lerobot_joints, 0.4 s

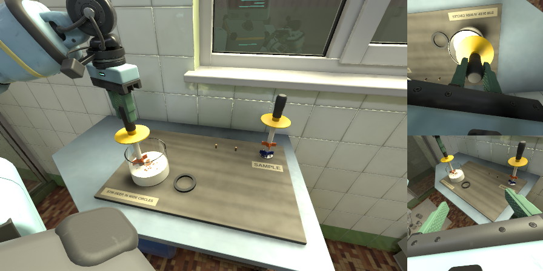R joints 90 25 -17 129 -93 85 2, 434 -57 288, 22 89 -39, 98 -21 5, 110. L joints 24 98 38 114 -70 111 -138, 374 455 226, 1 -1 -100, -18 98 -1, 28. Torso joints 294. Base. Camera 214 58 432, 62 54 -58, 66 -75 0
{"right_j1.pos": 89.5, "right_j2.pos": 24.7, "right_j3.pos": -17.2, "right_j4.pos": 129.1, "right_j5.pos": -93.1, "right_j6.pos": 85.4, "right_j7.pos": 1.9, "right_grip.pos": 100, "left_j1.pos": 24.3, "left_j2.pos": 98.4, "left_j3.pos": 38.4, "left_j4.pos": 113.7, "left_j5.pos": -69.6, "left_j6.pos": 111.1, "left_j7.pos": -138.4, "left_grip.pos": 26, "t1.pos": 294.0, "forward.pos": 0.0, "left.pos": 0.0, "turn_left.pos": 0.0}

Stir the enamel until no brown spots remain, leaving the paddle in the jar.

{"right_j1.pos": 89.5, "right_j2.pos": 24.7, "right_j3.pos": -17.2, "right_j4.pos": 129.2, "right_j5.pos": -93.1, "right_j6.pos": 85.4, "right_j7.pos": 1.9, "right_grip.pos": 100, "left_j1.pos": 17.3, "left_j2.pos": 105.5, "left_j3.pos": 39.4, "left_j4.pos": 108.3, "left_j5.pos": -68.4, "left_j6.pos": 104.5, "left_j7.pos": -141.0, "left_grip.pos": 17, "t1.pos": 294.3, "forward.pos": 0.0, "left.pos": -0.2, "turn_left.pos": 0.0}
